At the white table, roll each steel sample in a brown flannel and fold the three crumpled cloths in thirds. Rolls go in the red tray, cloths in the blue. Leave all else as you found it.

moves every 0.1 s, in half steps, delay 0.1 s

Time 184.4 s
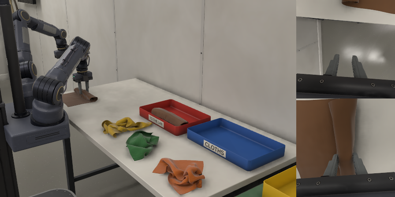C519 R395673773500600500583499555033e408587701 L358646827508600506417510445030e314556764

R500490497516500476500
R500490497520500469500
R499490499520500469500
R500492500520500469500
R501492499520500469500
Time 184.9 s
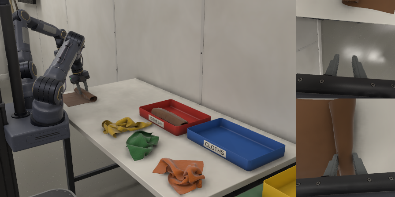C519 R395672773519597513581477554033e401578698 L358646827508600506417510445030e314556764

R501494499520500469500e444480496
R501494499520500469500
R501496499520500469500
R501496499520500469500
R501498499519502471500
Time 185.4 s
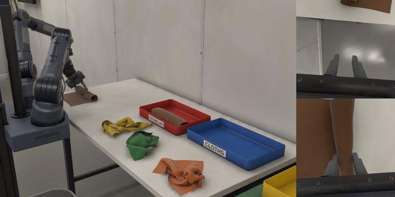C519 R396671774544584530570447547033e385572696 L358646827508600506417510445030e314556764

R501498499520500469500
R501498499520500469500
R500500497520500469500
R501502499520502469500
R500504497519500471500
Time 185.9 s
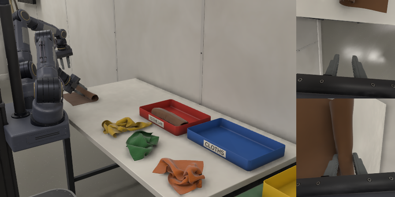C519 R396671774564563543553422535033e364576696 L358646827508600506417510445030e314556764

R499502499512500480500
R500500497504500493500
hold
hold
hold
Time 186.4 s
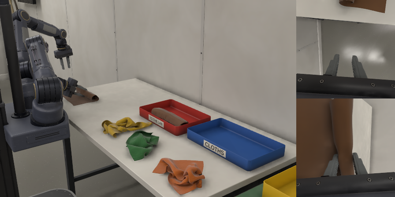C519 R396672774572549548541413527033e354582696 L358646827508600506417510445030e314556764

R500498497500500500510
R501498499500500500506
hold
R500496497
R493494493
R486498488
R485488490e503490494
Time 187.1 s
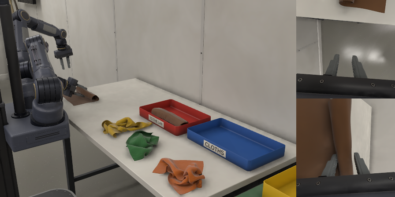C519 R396672774572550548541413527038e354582696 L358646827508600506417510445030e314556764

R486484488500500503529e514482495
R490482490491500514500
R496478493482500525500
R497472497480500531500
R497472497480500531500
